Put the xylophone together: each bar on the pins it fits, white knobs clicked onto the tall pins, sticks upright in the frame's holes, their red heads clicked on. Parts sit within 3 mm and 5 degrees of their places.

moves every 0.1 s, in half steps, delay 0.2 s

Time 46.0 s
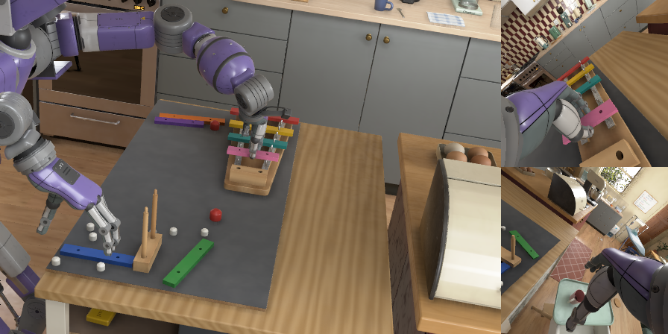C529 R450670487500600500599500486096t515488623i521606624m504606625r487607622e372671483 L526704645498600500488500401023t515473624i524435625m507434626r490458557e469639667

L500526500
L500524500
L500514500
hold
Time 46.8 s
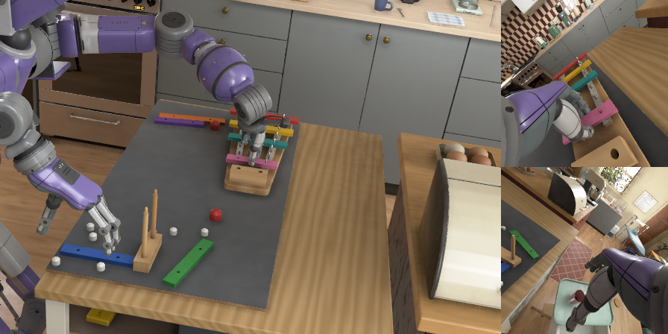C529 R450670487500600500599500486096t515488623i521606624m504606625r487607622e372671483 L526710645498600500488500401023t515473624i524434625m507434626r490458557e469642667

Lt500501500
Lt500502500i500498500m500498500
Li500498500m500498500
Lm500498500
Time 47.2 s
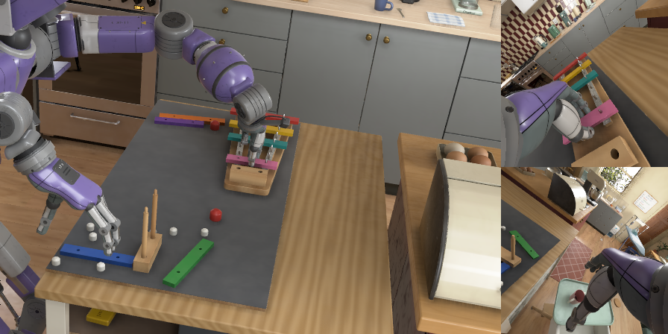C529 R450670487500600500599500486096t515488623i521606624m504606625r487607622e372671483 L526709645498600500488500401027t515475625i524433625m507433626r490458557e469642667

Lm500498500r500501504
Lr500501505
Lr500501506
Lr500501505
hold
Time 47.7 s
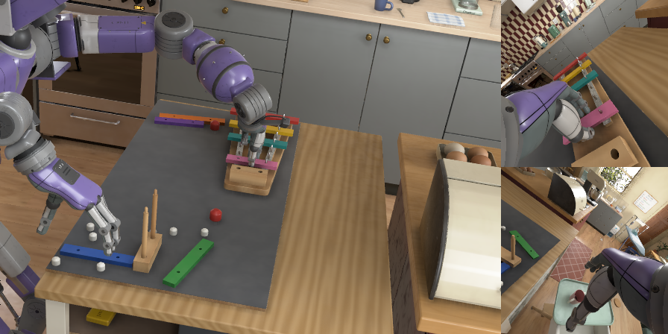C529 R450670487500600500599500486096t515488623i521606624m504606625r487607622e372671483 L526709645498600500488500401030t515476625i524431625m507430626r490459562e469642667

hold
hold
L498496500
L494478496500504500500
L486460490500512500500t500502500i500498500m500499500
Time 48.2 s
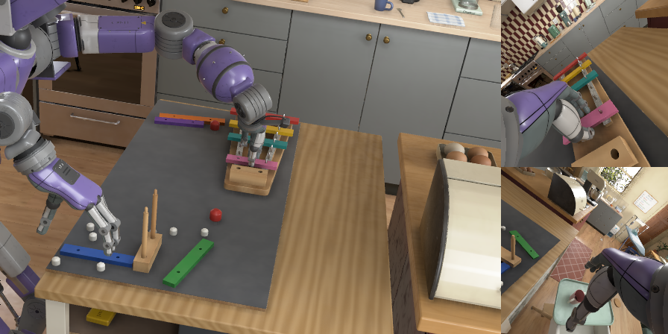C529 R450670487500600500599500486096t515488623i521606624m504606625r487607622e372671483 L526709645498600500488500401030t515476625i524431625m507430626r490460566e469642667

L474464478500524500500t500503500i500496500m500498500
L462480468500534500500e490470524
L456494464500538500500
L456500466500538500500
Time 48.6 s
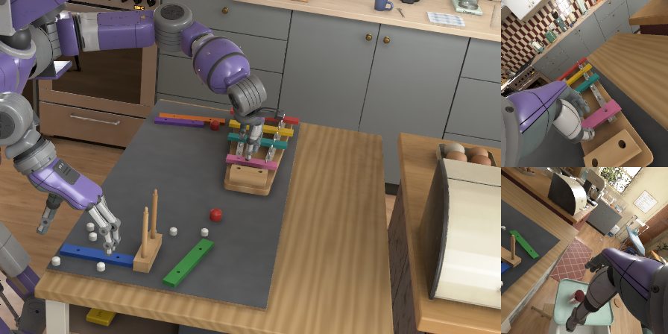C529 R450670487500600500599500486096t515488623i521606624m504606625r487607622e372671483 L522703642498600501475500403034t515478625i524429625m507429626r490460566e468636672

L456500466500538502500
L458500466500536502500
L456500464500538500500
L456500464500538500500
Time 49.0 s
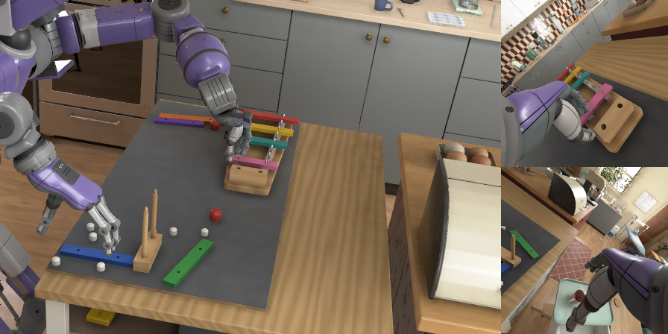C529 R450670487500600500599500486096t515488623i521606624m504606625r487607622e372671483 L512702634498600502449500414036t515479625i524427626m507428626r490460566e466634676

L456500466498538500500e494486508
L456500466498538500500
L456500466500538502500
L456502466500538502500
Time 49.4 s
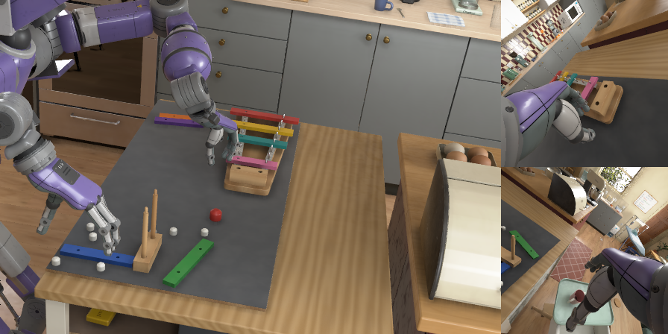C529 R450669487500600500599500486096t515488623i521606624m504606625r487607622e371670483 L501702625500600501424501435036t515479625i524427626m507428626r490460566e465631678

L458500464500538500500
L458500466500536500500
L456500466498536502500e498494500
L456500466498538502500e498492498
